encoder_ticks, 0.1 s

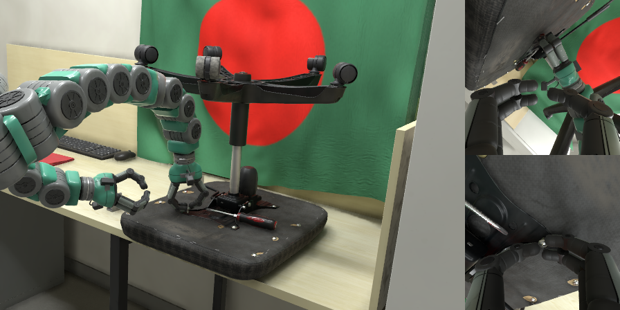R joints 16 21 -7 9 3 23 -135, 817 -320 75, 12 -6 -99, -65 75 -13, 4, tips 0 -12 129, 12 11 130, -12 6 130. L joints -30 16 -12 30 5 -24 -114, 682 -267 157, 75 -65 -13, 57 53 63, 12, tips 0 15 129, 12 -14 130, -12 -14 130. Camera -406 -931 591, 90 36 -25, 39 -92 7
2235,2292,1968,2155,2083,2315,506,4,0,-12,129,12,11,130,-12,6,130,1706,2228,1917,2393,2100,1774,747,12,0,15,129,12,-14,130,-12,-14,130

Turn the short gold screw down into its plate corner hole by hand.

2200,2292,1994,2156,2061,2313,861,0,0,-9,127,12,6,129,-12,6,129,1706,2228,1917,2393,2100,1774,747,12,0,15,129,12,-14,130,-12,-14,130
